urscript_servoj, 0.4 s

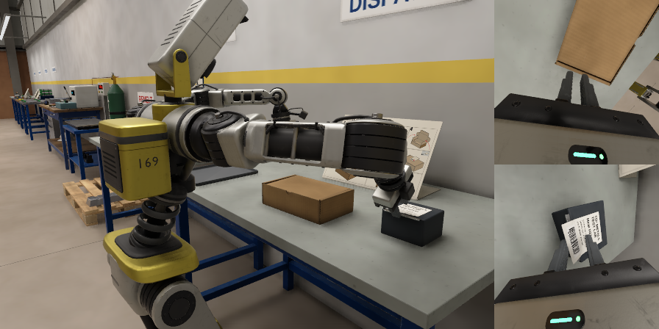R joints 111 81 -126 115 -115 37 -48, 493 -342 100, 66 16 -74, 74 2 67, 32. L joints 101 31 -97 80 -76 82 -29, 522 121 162, 4 -17 -98, -97 -23 0, 15. Torso joints 410. Base. Camera -352 -831 431, 58 79 -23, 80 -60 -2
servoj([1.9440, 1.4066, -2.1912, 2.0054, -2.0118, 0.6412, -0.8386]) # right
rq_move(182) # right
servoj([1.7586, 0.5446, -1.6857, 1.4021, -1.3246, 1.4280, -0.4996]) # left
rq_move(220) # left
set_torso([0.410])
set_base([0.000, 0.000, 0.0000])

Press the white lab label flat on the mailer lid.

servoj([1.9398, 1.4004, -2.1921, 1.9997, -2.0138, 0.6350, -0.8361]) # right
servoj([1.7580, 0.5440, -1.6858, 1.4008, -1.3246, 1.4279, -0.5002]) # left
set_base([0.000, 0.000, 0.0004])
